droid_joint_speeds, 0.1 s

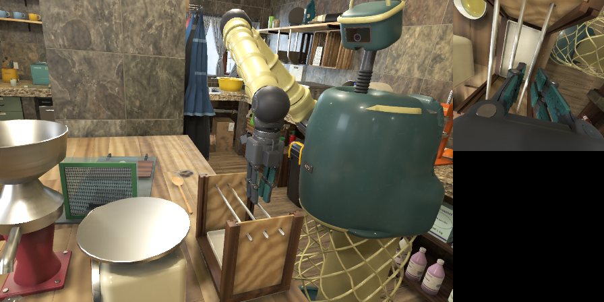R joints 133 2 70 110 -52 -64 -4, 484 235 219, 0 0 -100, -100 -10 0, 22. Torso joints 651. Base. Camera 744 831 557, -25 -91 -34, -97 24 8

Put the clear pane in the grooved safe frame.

[0.06, 0.17, 0.08, -0.11, 0.11, -0.24, -0.19, 0.80, -0.006, 0.000, 0.000, 0.00]
